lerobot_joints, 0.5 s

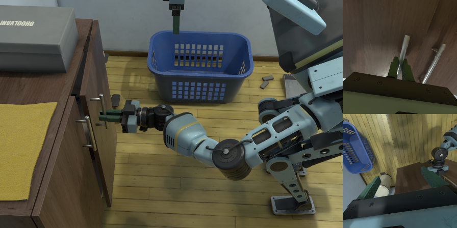R joints 157 19 -90 80 -68 102 -117, 569 -79 892, 0 0 -100, 0 100 0, 110. L joints 102 25 -82 75 -33 -50 104, 808 150 653, 100 -2 -3, 2 100 0, 12. Torso joints 155. Camera 540 994 1628, 3 -66 -75, -100 -5 1
{"right_j1.pos": 157.1, "right_j2.pos": 19.1, "right_j3.pos": -89.9, "right_j4.pos": 79.9, "right_j5.pos": -67.6, "right_j6.pos": 102.1, "right_j7.pos": -116.7, "right_grip.pos": 100, "left_j1.pos": 101.8, "left_j2.pos": 25.2, "left_j3.pos": -81.7, "left_j4.pos": 75.1, "left_j5.pos": -33.2, "left_j6.pos": -50.1, "left_j7.pos": 104.0, "left_grip.pos": 11, "t1.pos": 155.4}

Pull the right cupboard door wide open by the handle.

{"right_j1.pos": 157.2, "right_j2.pos": 19.1, "right_j3.pos": -89.9, "right_j4.pos": 79.9, "right_j5.pos": -67.6, "right_j6.pos": 102.1, "right_j7.pos": -116.7, "right_grip.pos": 100, "left_j1.pos": 97.5, "left_j2.pos": 33.1, "left_j3.pos": -85.7, "left_j4.pos": 100.4, "left_j5.pos": -34.8, "left_j6.pos": -60.7, "left_j7.pos": 100.1, "left_grip.pos": 0, "t1.pos": 155.0}
